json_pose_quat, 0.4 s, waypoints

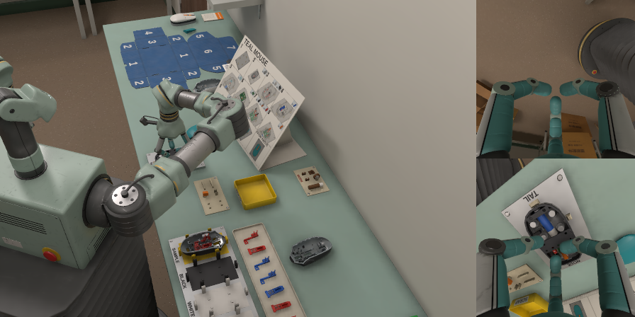R 515 -99 55, 0 0 -100, 91 -41 0, 24, tips 0 -28 139, 14 8 134, -14 8 134. L 373 374 132, 0 -1 -100, -8 -100 1, 14, tips 0 15 132, 13 -8 132, -13 -7 133. Base. Camera -549 -645 1175, 69 20 -70, 30 -95 1
{"right": {"position": [0.515, -0.099, 0.055], "rotation": [0.001, 0.838, 0.545, -0.001], "gripper": 0.024, "thumb": [0.000, -0.028, 0.139], "index": [0.014, 0.008, 0.134], "middle": [-0.014, 0.008, 0.134]}, "left": {"position": [0.373, 0.374, 0.132], "rotation": [0.003, 0.999, -0.038, 0.000], "gripper": 0.014, "thumb": [0.000, 0.015, 0.132], "index": [0.013, -0.008, 0.132], "middle": [-0.013, -0.007, 0.133]}, "base": [0.000, 0.000, 0.000]}

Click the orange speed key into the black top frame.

{"right": {"position": [0.498, -0.118, 0.068], "rotation": [0.001, 0.923, 0.385, -0.002], "gripper": 0.026, "thumb": [0.000, -0.025, 0.132], "index": [0.016, 0.009, 0.133], "middle": [-0.016, 0.009, 0.133]}, "left": {"index": [0.014, -0.008, 0.132], "middle": [-0.013, -0.007, 0.132]}}
